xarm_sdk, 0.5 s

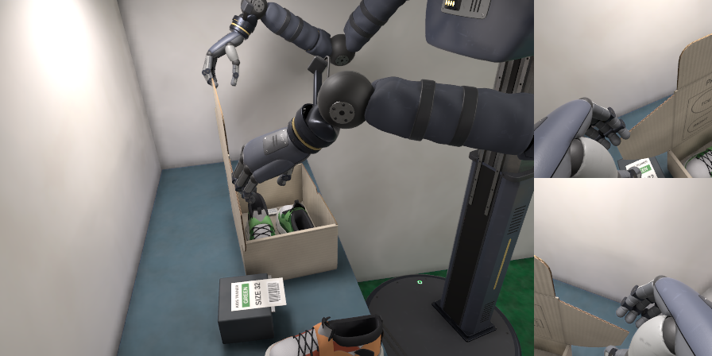R 566 -368 387, 11 36 -93, 96 -28 0, 36, tips 15 21 125, 21 72 125, 4 72 125, -13 72 122, -28 75 110. L 623 136 364, -8 -40 -91, -96 28 -4, 35, tips 15 -22 125, 21 -72 125, 4 -72 125, -12 -73 122, -27 -75 109. Base. Camera 788 676 718, -25 -81 -53, -94 34 -8
right.set_servo_cartesian([565.7, -368.2, 387.1, 179.9, -22.0, 73.6])
right.set_gripper_position(321)
right.move_thumb(15.1, 20.9, 124.6)
right.move_index(20.6, 72.2, 125.1)
right.move_middle(4.2, 72.2, 125.1)
right.move_ring(-12.8, 72.4, 122.0)
right.move_little(-27.8, 75.1, 109.6)
left.set_servo_cartesian([623.1, 135.5, 364.4, -177.6, -24.1, -107.4])
left.set_gripper_position(310)
left.move_thumb(15.0, -21.9, 124.6)
left.move_index(21.1, -71.9, 125.2)
left.move_middle(3.7, -71.9, 125.2)
left.move_ring(-12.3, -73.3, 121.9)
left.move_little(-27.3, -75.0, 109.0)
base.move(0.0, 0.0, 0.0)

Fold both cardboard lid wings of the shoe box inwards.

right.set_servo_cartesian([598.3, -389.3, 345.2, 179.9, -27.8, 81.6])
right.set_gripper_position(325)
right.move_thumb(14.9, 20.2, 124.7)
right.move_index(20.6, 72.3, 125.1)
right.move_middle(4.2, 72.0, 125.0)
right.move_ring(-12.8, 72.4, 122.1)
right.move_little(-27.7, 75.0, 109.5)
left.set_servo_cartesian([671.6, 126.0, 346.1, -179.9, -27.8, -98.3])
left.set_gripper_position(316)
left.move_thumb(14.9, -21.2, 124.9)
left.move_index(21.0, -72.8, 125.4)
left.move_middle(3.4, -72.1, 125.2)
left.move_ring(-12.3, -73.2, 121.9)
left.move_little(-27.1, -75.2, 108.8)
base.move(0.1, 0.0, 0.0)
